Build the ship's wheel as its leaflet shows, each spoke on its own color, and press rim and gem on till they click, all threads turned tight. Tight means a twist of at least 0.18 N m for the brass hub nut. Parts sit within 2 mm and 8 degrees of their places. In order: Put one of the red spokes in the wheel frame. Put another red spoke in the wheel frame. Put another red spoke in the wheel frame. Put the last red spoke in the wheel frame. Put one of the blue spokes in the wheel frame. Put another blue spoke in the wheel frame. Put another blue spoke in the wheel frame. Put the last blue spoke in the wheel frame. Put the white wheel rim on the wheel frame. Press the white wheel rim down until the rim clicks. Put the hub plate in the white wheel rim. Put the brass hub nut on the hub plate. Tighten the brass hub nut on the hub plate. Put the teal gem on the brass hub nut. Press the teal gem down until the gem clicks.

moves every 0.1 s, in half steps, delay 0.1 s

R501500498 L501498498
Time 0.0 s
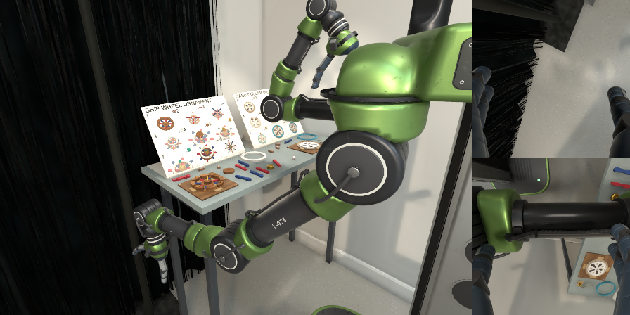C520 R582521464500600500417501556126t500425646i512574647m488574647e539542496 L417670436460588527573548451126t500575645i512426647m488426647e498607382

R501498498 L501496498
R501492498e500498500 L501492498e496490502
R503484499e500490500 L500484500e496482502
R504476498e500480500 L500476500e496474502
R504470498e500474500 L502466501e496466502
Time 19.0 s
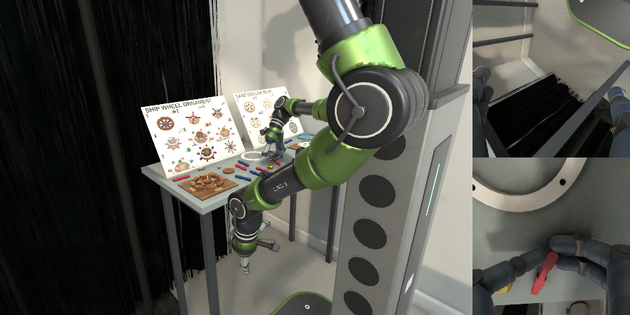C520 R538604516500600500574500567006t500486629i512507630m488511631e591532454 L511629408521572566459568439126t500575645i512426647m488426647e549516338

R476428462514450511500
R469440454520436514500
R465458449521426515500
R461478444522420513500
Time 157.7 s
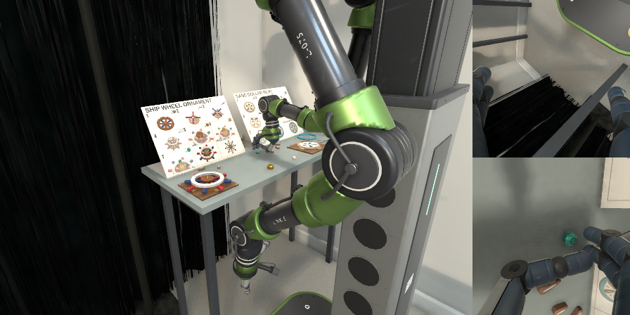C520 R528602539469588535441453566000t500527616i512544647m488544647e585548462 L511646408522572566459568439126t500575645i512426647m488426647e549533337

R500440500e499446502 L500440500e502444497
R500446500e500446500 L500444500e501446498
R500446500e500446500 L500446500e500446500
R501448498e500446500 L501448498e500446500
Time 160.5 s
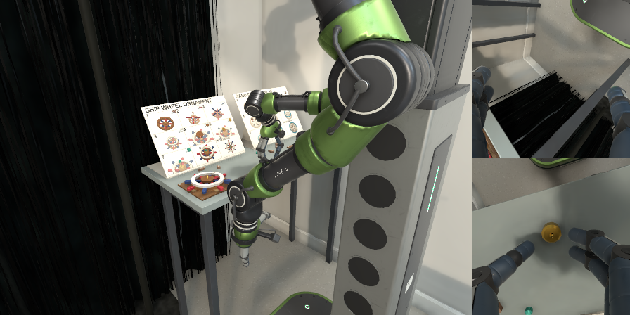C520 R533594498500600500416500446038t500472645i512527647m488527647e593524450 L511621407521572566459568439126t500575645i512426647m488426647e549508338

hold
hold
hold
R499510502
R498522503
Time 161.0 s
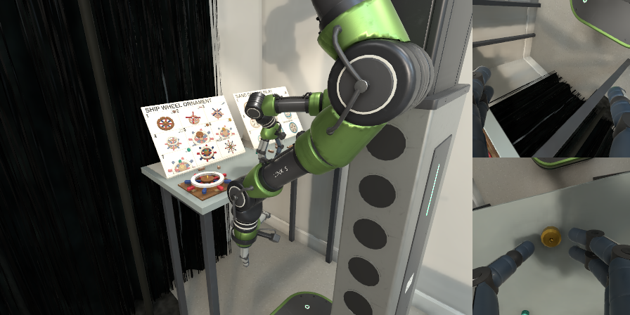C520 R533595497500600500417500444038t500472645i512527647m488527647e594524450 L511621408522572566459568439126t500575645i512426647m488426647e549508338

R498532503
R499534502
R500528500
R500520500
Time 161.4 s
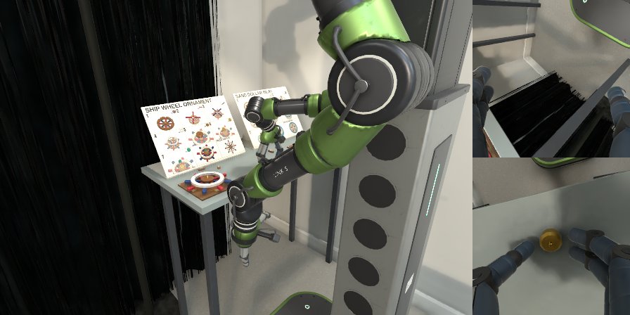C520 R533600498500600500417500444038t500472645i512527647m488527647e592524450 L511621408522572566459568439126t500575645i512426647m488426647e549508338

R500512500
hold
hold
hold
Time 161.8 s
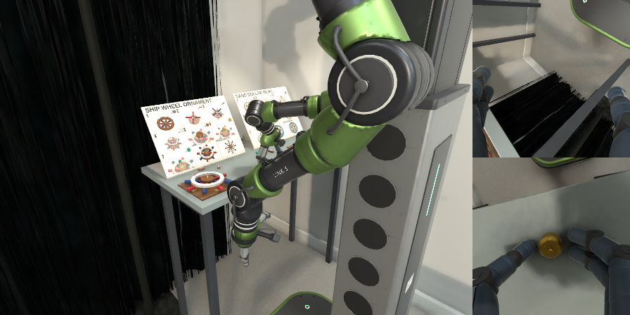C520 R532602498500600500417500444037t500472645i512527647m488527647e592524451 L511621407522572566459568439126t500575645i512426647m488426647e549508338

Rt500504500i500496500m500496500
Rt500505500i500495500m500495500
Rm500495500
Rt500505500i500495500m500495500
Rt500505500i500495500m500495500
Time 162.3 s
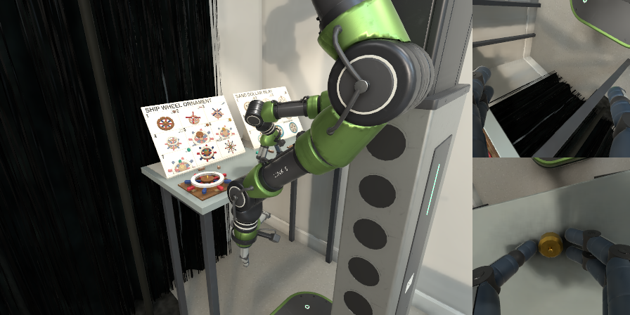C520 R533602498500600500417500444031t500475645i512523647m488523647e592524451 L511621407521572566459568439126t500575645i512426647m488426647e549508338

R501502498t500505500i500495500m500495500
Rt500505500i500495500m500495500
Rt500505500i500495500m500495500
Rt500503500i500495500m500495500
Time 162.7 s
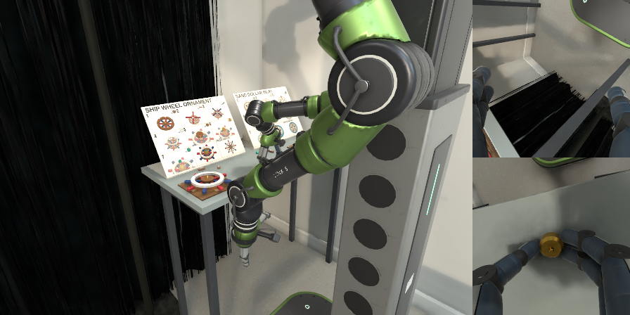C520 R533602498501600500417501444021t500479646i512518647m488518647e592524451 L511621408521572566459568439126t500575645i512426647m488426647e549508338

Rt500501500i500499500m500499500
Rt500506498i500497499m500497499
Rt500510496i500495497m500494497
Rt500513495i500493497m500492497
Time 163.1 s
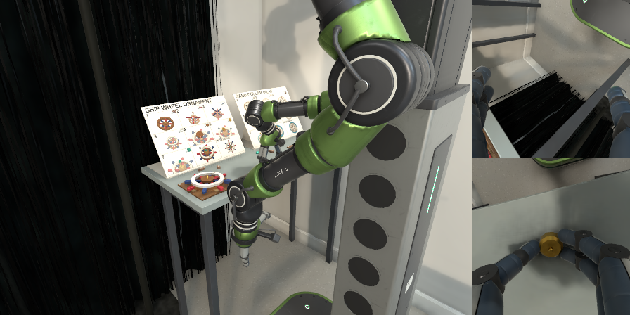C520 R533602498501600500417501444019t500480646i512516647m488516647e592524451 L511621407521572566459568439126t500575645i512426647m488426647e549508338

Rt500511496i500492497
hold
hold
R500492500
R500480500
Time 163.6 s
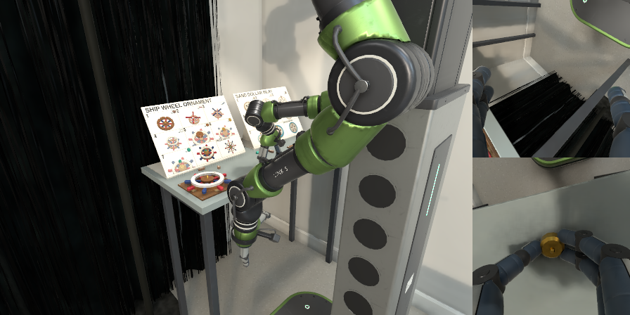C520 R532602498500600500417500444016t500482645i512515646m488516646e592524451 L511621407522572566459568439126t500575645i512426647m488426647e549508338

R493464496500492500500
R483450490500482500500
R467434480500466500500
R452428471500450500500
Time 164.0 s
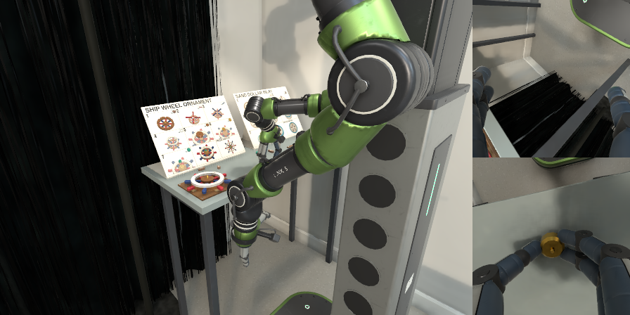C520 R531597497500600500419500441016t500482645i512516646m488516646e593524450 L511621408522572566459568439126t500575645i512426647m488426647e549508338

R438440463500434500500
R428462457500424500500
R421482453500418500500
R419492452500416500500
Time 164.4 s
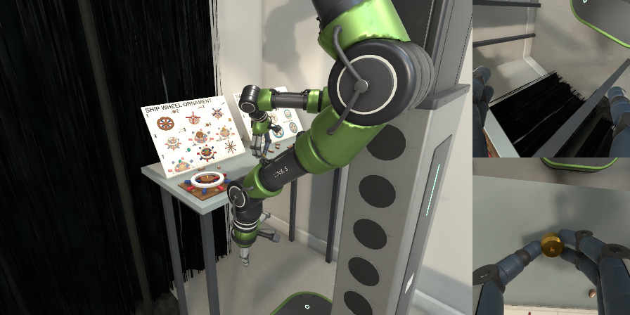C520 R522588492500600500443500418016t500482645i512516646m488516646e593524450 L511621407522572566459568439126t500575645i512426647m488426647e549508338

R418496453499416502500
R418498453499416502500
R418498453501416503500
R418500453501416503500
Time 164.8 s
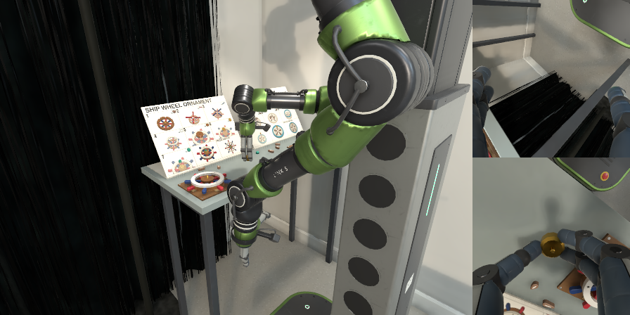C520 R508587484501600500489500401016t500482645i512516646m488516646e590524451 L511621408522572566459568439126t500575645i512426647m488426647e549508338

R420498454501416503500
R420498454499416502500
R420498454499416502500
R418498453499416502500
